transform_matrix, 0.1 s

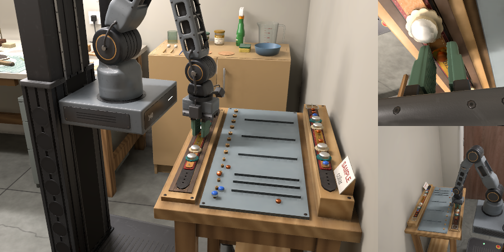R 342 -48 30, 0 0 -100, 99 -14 0, 18. Base. Camera 654 -1089 528, -29 87 -41, 95 32 -1
matrix: 0.138 0.990 0.003 0.342 0.990 -0.138 0.000 -0.048 0.000 0.003 -1.000 0.030; gripper: 0.018
base: 0.000 0.000 0.000

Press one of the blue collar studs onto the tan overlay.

matrix: 0.138 0.990 0.005 0.345 0.990 -0.138 0.000 -0.055 0.000 0.005 -1.000 0.043; gripper: 0.027
